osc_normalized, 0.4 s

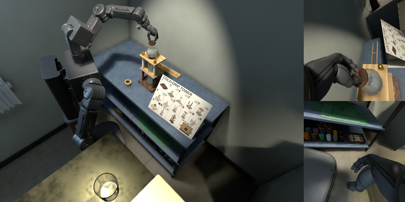R 53 -296 476, -18 36 -91, 91 -28 -30, 34, tips 12 16 105, 20 63 105, 6 62 105, -8 34 55, -18 33 50. L 565 94 1219, -1 0 -100, -88 47 1, 11, tips 13 -27 105, 20 -50 105, 5 -51 105, -8 -36 47, -18 -35 42. Base. Camera 47 -923 1952, 30 55 -78, 90 -43 4

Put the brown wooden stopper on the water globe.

[0.000, 0.000, 0.000, 0.000, 0.000, 0.000, 0.16, 0.000, 0.000, 0.000, 0.000, 0.000, 0.000, 0.000, 0.000, 0.000, 0.000, 0.000, 0.000, 0.000, 0.000, 0.000, -0.001, -0.020, -0.078, -0.027, -0.004, 0.000, 1.00, 0.000, 0.000, 0.000, 0.000, 0.000, 0.000, 0.000, 0.000, 0.000, 0.000, 0.000, 0.000, 0.000, 0.000, 0.000, 0.000, 0.000, 0.000]
